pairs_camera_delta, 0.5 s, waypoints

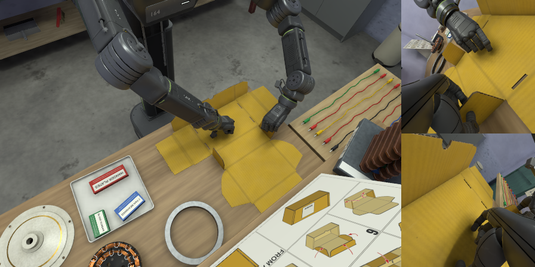R 84 -3 891, 3 60 80, 84 -45 30, 34, tips 12 8 92, 13 71 93, 5 37 62, -8 34 56, -18 33 50. L 257 -16 865, 7 63 78, 81 -50 33, 0, tips 15 -28 91, 17 -40 90, 5 -38 57, -8 -34 49, -18 -33 45. Base. Camera 778, 6 -48 -88

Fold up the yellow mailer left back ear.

R: position x=-2 y=+5 z=+11 rotation rx=-0.1 ry=-0.4 rz=+0.3 grip=-2 thumb thumb_x=+4 thumb_y=+3 thumb_z=+2 index index_x=+0 index_y=+2 index_z=+3 middle middle_x=+0 middle_y=+0 middle_z=+0 ring ring_x=+0 ring_y=+0 ring_z=+0 little little_x=+0 little_y=+0 little_z=+0 | L: position x=-15 y=-27 z=+1 rotation rx=-4.6 ry=+2.9 rz=-2.2 thumb thumb_x=+3 thumb_y=-20 thumb_z=-13 index index_x=+3 index_y=+14 index_z=-10 middle middle_x=+0 middle_y=+1 middle_z=-1 ring ring_x=+0 ring_y=-1 ring_z=-2 little little_x=+0 little_y=-1 little_z=-1 | base forward=+0 left=+0 turn_left=+0.0
